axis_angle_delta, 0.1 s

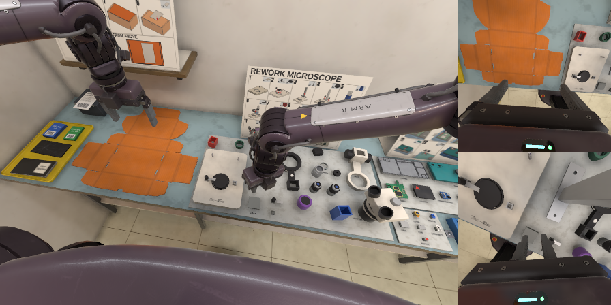R 401 -39 89, 0 1 -100, 55 -83 0, 26. L 473 353 264, 0 0 -100, -1 -100 0, 110. Base. Camera 127 14 664, 56 9 -82, 16 -99 0

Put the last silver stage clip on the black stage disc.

right position: -0.6 -3.9 -0.6; rotation: -0.05 0.04 1.00 6.9
left position: 0.0 0.0 0.0
base: 0.0 0.0 0.0
